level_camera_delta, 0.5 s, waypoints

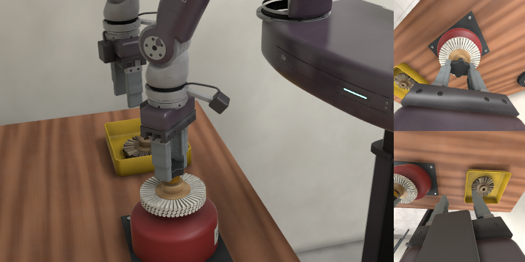R -145 463 1046, 0 100 0, -48 0 87, 58. L -54 509 845, 0 100 0, -49 0 -87, 40. Base. Camera 674, -1 46 89, 100 2 0

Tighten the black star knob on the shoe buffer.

R501500500 L502500499500623500461 B500500500
